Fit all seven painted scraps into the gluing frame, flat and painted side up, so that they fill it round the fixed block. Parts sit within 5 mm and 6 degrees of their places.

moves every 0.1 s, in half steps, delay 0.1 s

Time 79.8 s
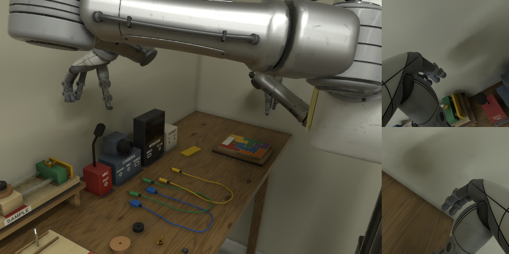C524 R593619584500600499548501588075t511505634i526596635m506597636r489543571e633607501 L437575454500600500591500458104t509510633i525388635m506387635r489387631e459509354

done
